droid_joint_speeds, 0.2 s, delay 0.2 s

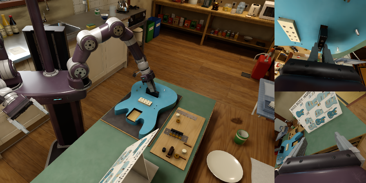R joints -18 -7 36 129 -50 -45 -136, 378 43 1089, 48 72 -49, 64 -68 -37, 94. L joints 108 25 33 91 65 29 -116, 13 648 954, 33 40 -86, -77 64 0, 18. Torso joints 737. Base. Camera 950 356 1684, -77 15 -61, 15 99 6

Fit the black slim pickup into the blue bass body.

[0.00, 0.00, 0.00, 0.00, 0.00, 0.00, 0.00, 0.00, 0.02, 0.01, 0.06, -0.04, 0.08, 0.02, -0.09, 1.00, 0.000, 0.000, 0.000, 0.00]
